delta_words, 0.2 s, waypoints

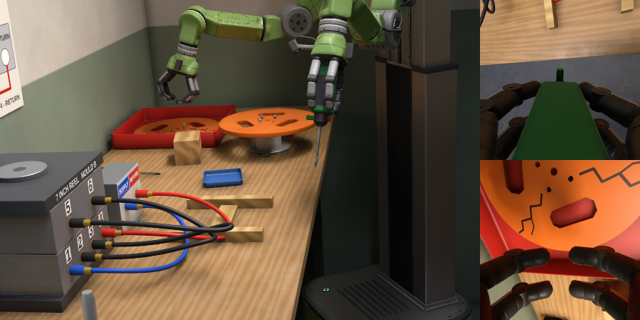R -237 494 2219, -32 94 -8, 90 28 -32, 16, tips 18 -16 131, 18 16 131, -18 16 130, -18 -15 131. L 147 366 1510, -20 91 -38, 27 42 87, 35, tips 18 25 146, 18 -26 146, -18 -25 146, -18 24 146. Base. Camera 617, -2 30 95, 100 7 0

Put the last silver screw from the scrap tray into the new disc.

R left 6 down 17 away 39 tipnear 1 cw 8 tipright 5 close 1t500500500i500500500m500500500r500500500 L up 1 close 15t499465483i503549471m503548471r503453471 B500500500
